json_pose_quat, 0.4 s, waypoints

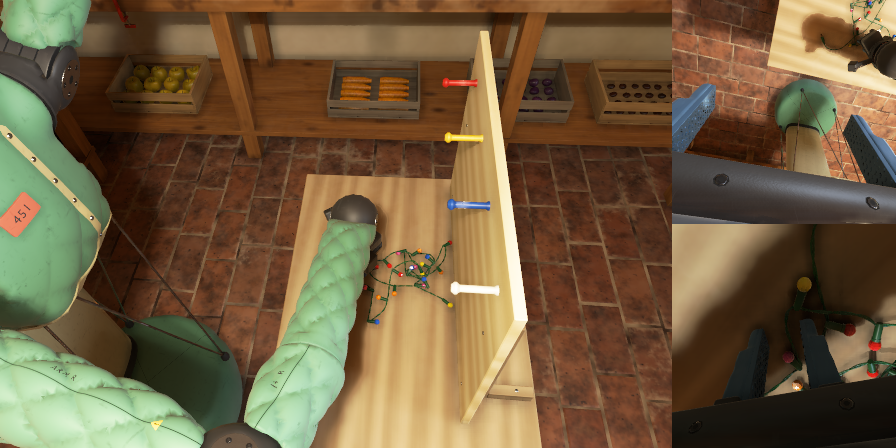R 682 71 842, 0 0 -100, 60 80 0, 28. L 656 344 1377, 0 0 -100, 0 -100 0, 110. Camera 745 -472 1777, -10 59 -80, 99 10 -6
{"right": {"position": [0.682, 0.071, 0.842], "rotation": [0.002, -0.319, -0.948, 0.000], "gripper": 0.028}, "left": {"position": [0.656, 0.344, 1.377], "rotation": [0.001, 1.000, 0.000, -0.001], "gripper": 0.110}}

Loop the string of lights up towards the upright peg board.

{"right": {"position": [0.682, 0.071, 0.829]}, "left": {"rotation": [0.000, 1.000, 0.000, 0.000]}}
